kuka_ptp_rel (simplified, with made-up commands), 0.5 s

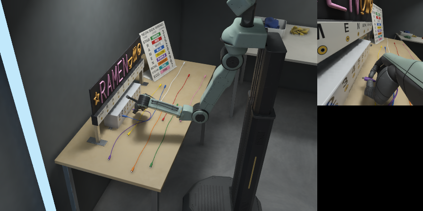R joints 2 14 92 -44 -91 107, 634 -176 901, 43 -16 -89, -30 -95 3, 0, tips 22 41 129, 25 66 131, 8 54 77, -14 51 68. Torso joints 705. Base. Camera 323 1687 2305, 7 -81 -59, -100 -9 0

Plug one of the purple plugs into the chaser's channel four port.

PTP_REL {A1 0.14, A2 0.38, A3 -1.07, A4 -0.01, A5 0.51, A6 0.23}
GRIP(0.5)
SET_middle({middle_x 0.0, middle_y -1.0, middle_z 1.4})
SET_ring({ring_x 0.0, ring_y -1.0, ring_z 1.0})
